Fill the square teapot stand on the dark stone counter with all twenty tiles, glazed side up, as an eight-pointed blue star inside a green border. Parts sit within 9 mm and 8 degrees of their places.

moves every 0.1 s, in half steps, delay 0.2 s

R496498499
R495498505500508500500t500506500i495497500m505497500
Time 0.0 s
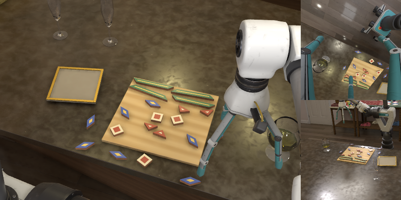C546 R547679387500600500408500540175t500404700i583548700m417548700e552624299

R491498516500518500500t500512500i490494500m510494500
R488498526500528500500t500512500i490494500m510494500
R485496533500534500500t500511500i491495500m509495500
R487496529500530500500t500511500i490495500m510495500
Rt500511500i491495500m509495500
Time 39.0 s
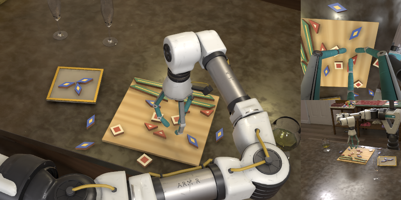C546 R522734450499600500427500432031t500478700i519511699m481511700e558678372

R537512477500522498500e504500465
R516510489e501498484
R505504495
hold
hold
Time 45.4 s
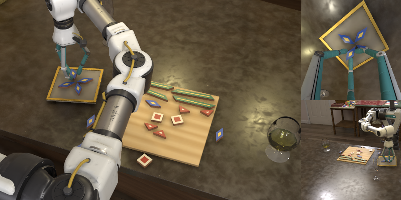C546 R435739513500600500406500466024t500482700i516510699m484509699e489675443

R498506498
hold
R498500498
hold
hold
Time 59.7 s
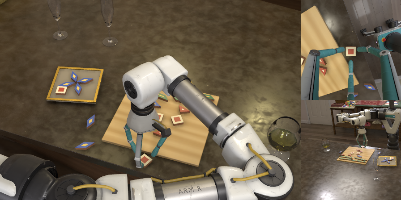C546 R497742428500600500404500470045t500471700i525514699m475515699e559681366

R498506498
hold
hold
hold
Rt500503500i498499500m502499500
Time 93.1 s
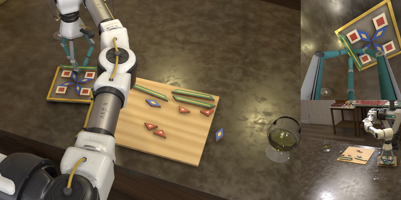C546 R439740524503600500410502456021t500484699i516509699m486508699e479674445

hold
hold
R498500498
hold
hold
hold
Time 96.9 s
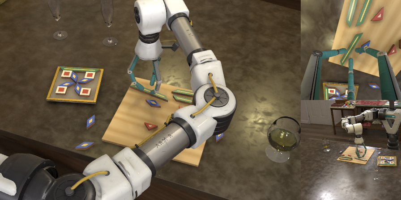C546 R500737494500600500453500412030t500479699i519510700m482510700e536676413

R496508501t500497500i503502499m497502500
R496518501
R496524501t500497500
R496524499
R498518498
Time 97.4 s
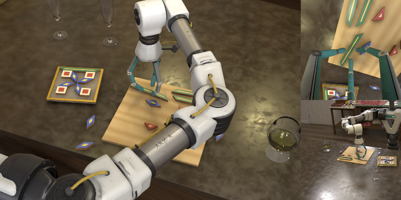C546 R500739495500600500453500412036t500476699i522512699m479512700e536677413

R498512498
hold
hold
R498498498
hold
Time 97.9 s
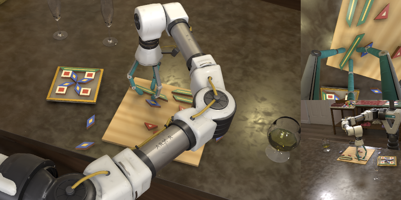C546 R500742495500600500453500412037t500475699i522512699m479512700e536679413

hold
Rt500505500i496498500m504497500
Rt500510500i491495500
Rt500505500m504497500
Rt500504500i496498500m505498500
Rt500503499m504498499
Rt500505498i497498498m505497498
Rt500506498i495496498
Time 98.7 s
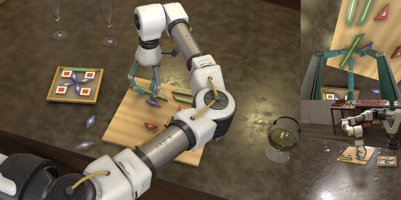C546 R500742494500600500453500412024t500481700i515509699m484509700e536679413

Rt500505499
R498494498i496496499m503497499
R498490498
R498484498
R496476499
R489470498500498500500
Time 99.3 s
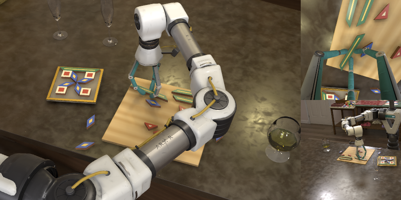C546 R500742494500600500453500412021t500483699i514509699m485509699e536678413

R477464496
R452464494500492500500
R421468491500488498500
R394476488500482498500i497496499m502496499
R376486487500478500500
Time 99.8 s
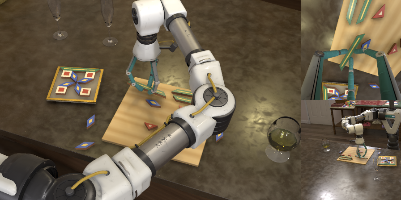C546 R497737494500600500454500411021t500483699i514509699m485509699e536676414

R366492487500478500500e455494542
R361496485500478500500
R359496484500478500500
R359498484500478502500
R365500485500478502500
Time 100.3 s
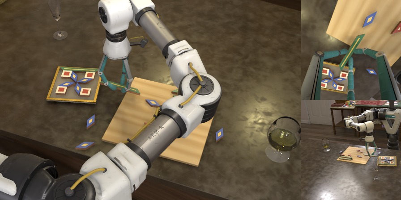C546 R474734492500600500467500406021t500483699i514509699m485508699e527674422

R372500486500478502500
R384502486500476500500
R400506487500478500500
R423512491500480500500
R450516494
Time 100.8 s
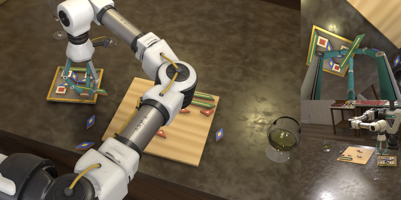C546 R447734489500600500482500402021t500483699i514509699m485508699e514674432

R471514497500492502500
hold
hold
hold
hold
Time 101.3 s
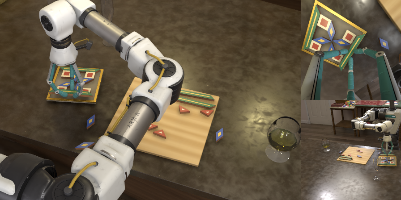C546 R436737488499600500492500400021t500483699i514509699m485508699e508675436

R497502496499498496500
R497506496
R495512497499498494500
R498514498
R498512498
R498508498
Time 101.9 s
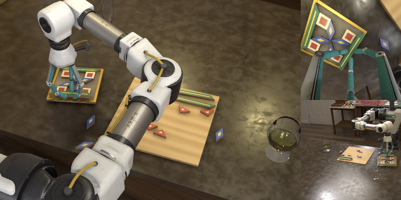C546 R436739488501600500493500400021t500483699i514509699m485508699e507675436

R498504500i497495499m502497500
hold
R498500502
hold
R498500500
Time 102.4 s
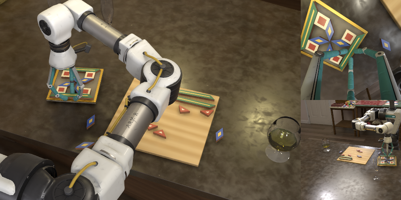C546 R436740488502600500493500400021t500482700i514508699m485509700e507676436

hold
hold
hold
Rt500504499i498497499m501498499
Rt500501500i499499500m500499500
Rt500499500i501500500m499500500
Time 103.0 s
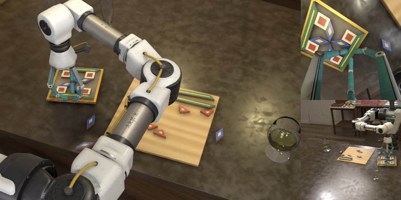C546 R436741488502600500493500400021t500482700i514508700m485508700e507677436

Rt500499500i501501500m499501500
Rt500498500i502501500m498501500
Rt500498500i503501500m497502500
Rt500498500
Rm498501500
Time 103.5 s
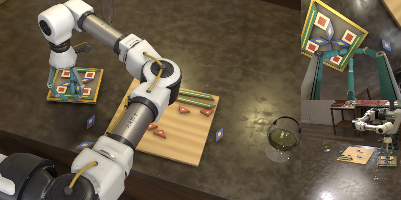C546 R436741488502600500493500400026t500480700i516510700m484509700e507677436

hold
R498490498
R500480498
R512470500i501501500
R529464501
R561468502500502500500
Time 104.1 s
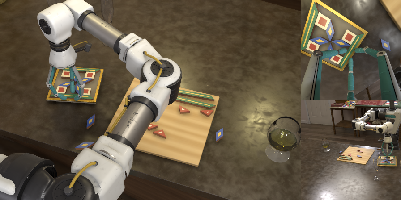C546 R436739488502600500493500400030t500478700i518510700m481511700e507676436

R590476503500504500500
R616486502500506500500
R630492502500506500500
R635494503500508500500
R636496503500508500500
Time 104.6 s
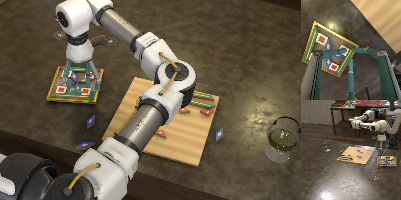C546 R452734489502600500491500400030t500478700i519511700m481511700e515674431

R637498505500508500500
R637498505500506500500
R637498505500506500500
R637498505500506500500
R637498505500508500500
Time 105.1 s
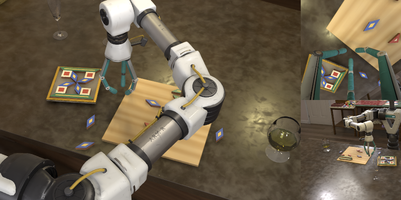C546 R481734490501600500486500401031t500478700i519511700m481511700e530674419

R637498505500508500500
R636498503502508500500
R636498503502506500500
R633498503502506500500
R624500503500508498500
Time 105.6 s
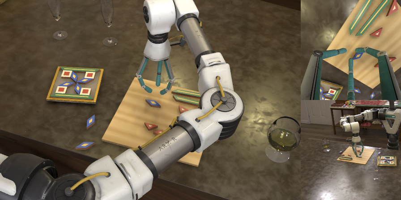C546 R509734491500600500481500402031t500478700i519511700m481511700e540675409

R606502504500508498500
R587506501500508498500
R561510502
R538512499
R516510499
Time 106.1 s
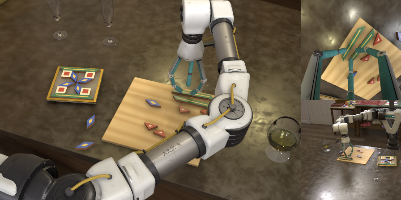C546 R533735492500600500476500403031t500478700i519511700m481511700e544675404

R506504499
hold
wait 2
R496506499500502500500t500498500i501501500m498501500
R496516499t500497500i502502500m497502500
R496522499
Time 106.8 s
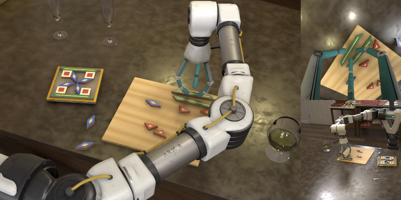C546 R537737492500600500475500403031t500478700i519511700m481511700e544676403

R496522499
R496516499
R498510498
hold
hold
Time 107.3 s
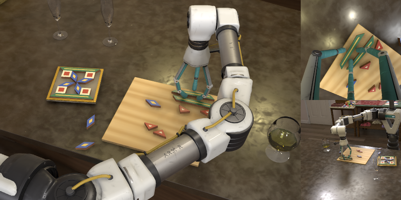C546 R536741492500600500474500403036t500475700i521513700m479512700e544678403

R498498498
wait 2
Rt500506500i495497500m504497500
hold
Rt500506500i495497500m504498500
Rt500504500i496497500m505498500
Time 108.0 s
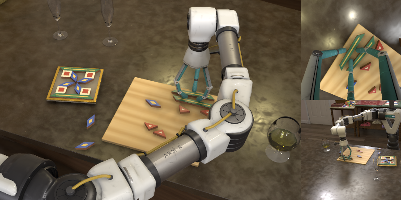C546 R537742492500600500474500403031t500479700i519511700m481511700e544678403

Rt500503499i497498499m503499499
Rt500505498i495496498m505497498
hold
Rt500506498i494496498m504496499
R498494498
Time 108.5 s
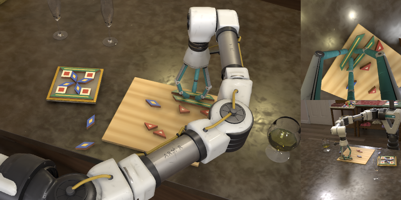C546 R537742492500600500474500403022t500483699i514509700m485509699e544678403

R498490498t500505499
R498482498i496495499
R496476499
R492470499502494500500
R486468500502486500500
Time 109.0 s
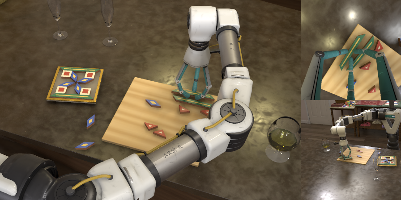C546 R537740492500600500474500403021t500483700i514509700m485509699e544677403

R472468503500474500500
R454472506500462500500
R433476510500454500500
R417482512500450500500
R407488512500450500500
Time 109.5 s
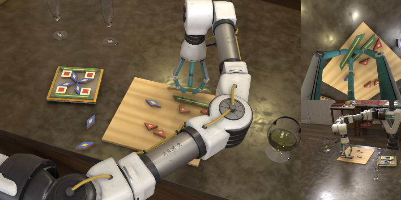C546 R532735493500600500489500401021t500483700i514509700m485509699e544675404

R401494513500450500500
R397496514500450500500e472496535
R397496514500450500500
R397496514500450500500
R397496514500450500500
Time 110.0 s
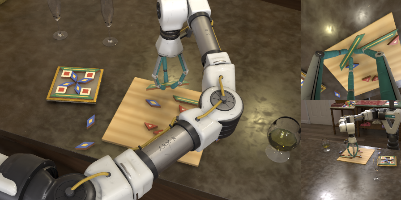C546 R513734496500600500525500403021t500483700i514509700m485509699e539674410

R399498514500450500500
R399498514500450500500
R397498514500450500500
R397498514500450500500
R397498514500450500500i496495498m502496499
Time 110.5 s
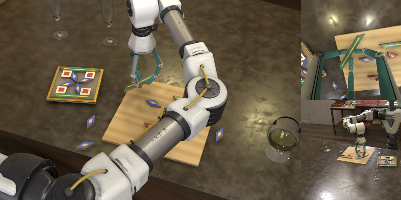C546 R493734499500600500557500418021t500483700i514509700m485509699e532674418

R397496514500450500500
R399496514500450500500
R403498513500450502500
R411500511500450502500
R421504512500450502500
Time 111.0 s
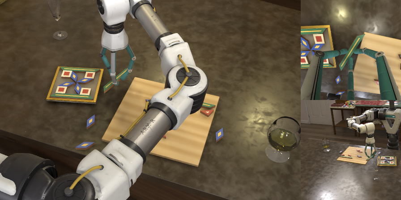C546 R472734502500600500582500443021t500483700i514508700m485508699e521673427

R433506510502450500500
R444508508502450500500
R458510505502452500500
R472510503500460500500
R484510501500470500500
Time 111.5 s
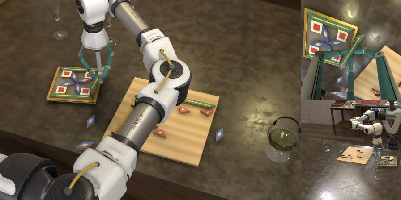C546 R458735504500600500597500476021t500483700i514508700m485508699e512674433

hold
hold
hold
hold
R500502498500498500500
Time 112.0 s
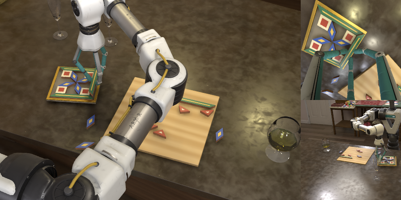C546 R455737505500600500600500492021t500483700i514508700m485508699e510675435

R499506496500496500500
R501512496
R500514498
R498512498
R496508499
hold
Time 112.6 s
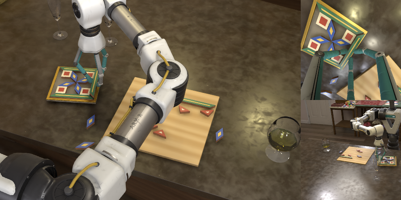C546 R456739504500600500600500494021t500483700i514508700m485508699e510676434

R494500499
hold
R496500499
R498500498
R498502498
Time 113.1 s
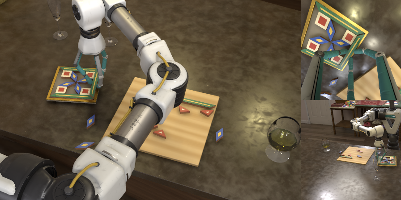C546 R455740505500600500600500494021t500483700i514508700m485508699e510676434

Ri498495499
hold
hold
Rt500504499i498497499m502497499
Rt500501500i499499500m501499500
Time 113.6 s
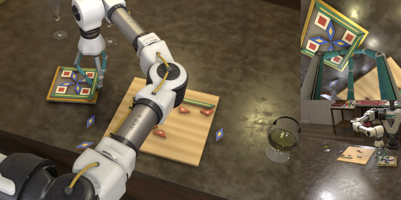C546 R455741504500600500600500494021t500483700i514508700m485508699e510677434

Rt500499500i501500500m499500500
Rt500499500i501501500m499501500
Rt500498500i502501500m498501500
Rt500498500i503502500m497501500
Rt500497499i504502500m497502500
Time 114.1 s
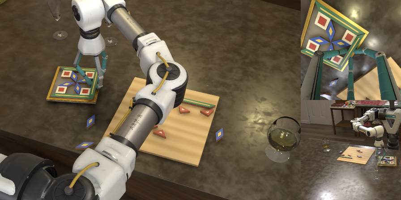C546 R455741505500600500600500494024t500480700i514509699m484509699e510677434

Ri504502500
Rt500499500
Ri501500500
hold
R498488498
R498480498
R500474498502510500500
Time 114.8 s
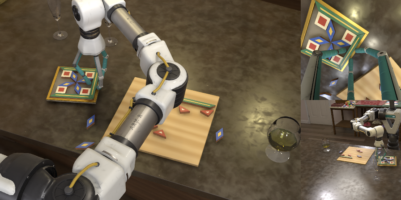C546 R455741505500600500600500494031t500477700i518511699m481511699e510677434

R504476497502520500500
R513478496500532498500
R521480494500542500500
R529482493500548500500
R537486490500550500500
